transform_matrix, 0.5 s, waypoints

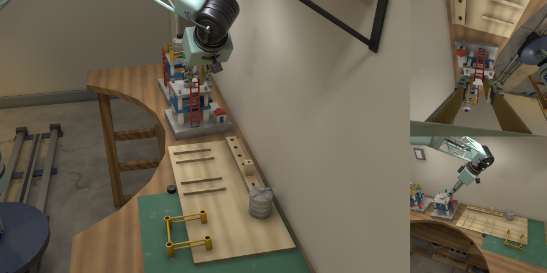R 861 -218 214, -7 64 -77, -99 -11 0, 31. Camera 662 -1455 772, 16 84 -53, 98 -19 -1
matrix: 0.080 -0.994 -0.070 0.861 -0.761 -0.106 0.640 -0.218 -0.644 0.002 -0.765 0.214; gripper: 0.031

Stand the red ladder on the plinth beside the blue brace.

matrix: 0.080 -0.994 -0.069 0.862 -0.761 -0.106 0.640 -0.218 -0.644 0.002 -0.765 0.209; gripper: 0.020
